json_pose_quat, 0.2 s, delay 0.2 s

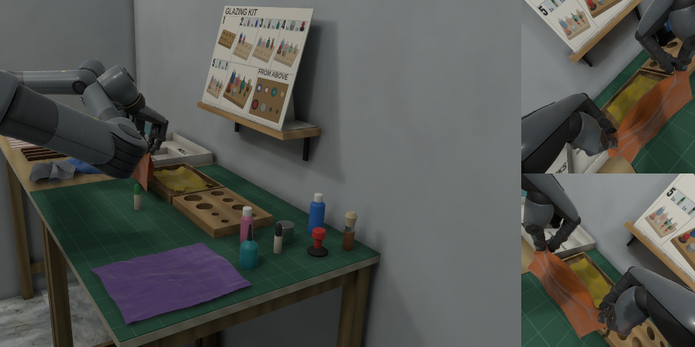R 554 145 152, 0 0 -100, 98 21 0, 0, tips 17 33 123, 24 48 124, 6 44 123, -14 43 56. L 559 320 142, -1 1 -100, -98 21 1, 0, tips 16 -35 125, 24 -51 125, 6 -52 126, -14 -43 56. Base. Camera 49 -1109 531, 55 77 -32, 82 -57 5
{"right": {"position": [0.554, 0.145, 0.152], "rotation": [0.002, -0.630, -0.776, 0.000], "gripper": 0.000, "thumb": [0.017, 0.033, 0.123], "index": [0.024, 0.048, 0.124], "middle": [0.006, 0.044, 0.123], "ring": [-0.014, 0.043, 0.056]}, "left": {"position": [0.559, 0.320, 0.142], "rotation": [0.002, 0.629, -0.777, -0.005], "gripper": 0.000, "thumb": [0.016, -0.035, 0.125], "index": [0.024, -0.051, 0.125], "middle": [0.006, -0.052, 0.126], "ring": [-0.014, -0.043, 0.056]}, "base": [0.000, 0.000, 0.000]}

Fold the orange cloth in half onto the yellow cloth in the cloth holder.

{"right": {"position": [0.529, 0.147, 0.136], "thumb": [0.022, 0.072, 0.103], "index": [0.022, 0.027, 0.113], "middle": [0.006, 0.029, 0.112], "ring": [-0.013, 0.043, 0.056]}, "left": {"position": [0.534, 0.321, 0.125], "rotation": [0.001, 0.628, -0.778, -0.005], "thumb": [0.023, -0.080, 0.101], "index": [0.022, -0.029, 0.114], "middle": [0.006, -0.030, 0.112], "ring": [-0.013, -0.043, 0.056]}}
